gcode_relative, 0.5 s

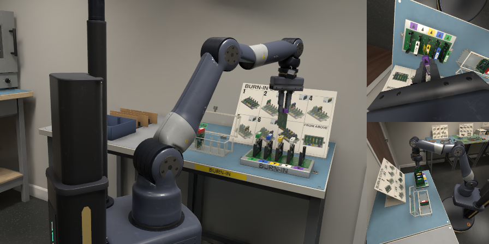R 605 41 215, 0 0 -100, -90 44 0, 13. Base. Camera -360 -769 431, 53 82 -23, 84 -54 4

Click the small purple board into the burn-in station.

G91 G1 X38.4 Y-68.9 Z-30.5 A0.4 B-0.1 C-30.8 S0.0
